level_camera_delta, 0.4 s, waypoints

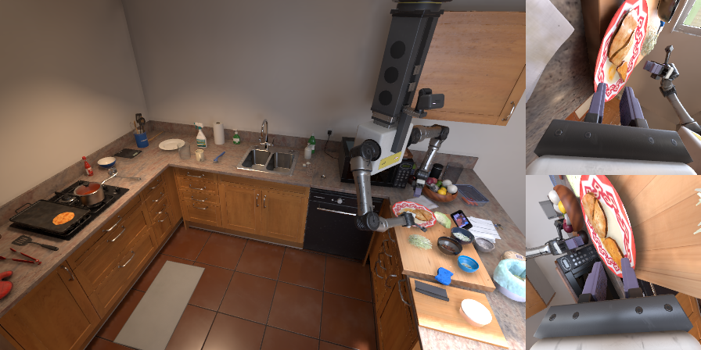R 960 1159 1291, 56 53 64, -35 85 -40, 26. L 1139 1159 1558, -38 53 -76, -24 -85 -47, 25. Base. Camera 1280, 0 54 84, 100 -1 0

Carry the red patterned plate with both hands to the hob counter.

R500543503500500500496 L492543492500499500497 B500500500
